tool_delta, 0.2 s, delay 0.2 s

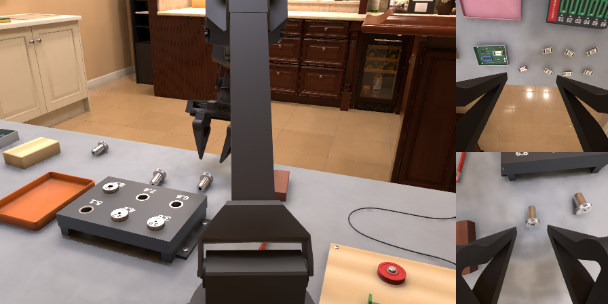R -28 317 690, -22 82 -54, -93 0 37, 41. L -741 131 912, 2 100 0, -94 2 35, 66. Camera 370, 0 41 91, 100 -1 0

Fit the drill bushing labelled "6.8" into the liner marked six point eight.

R498500502500500500500 L500500500500500500500
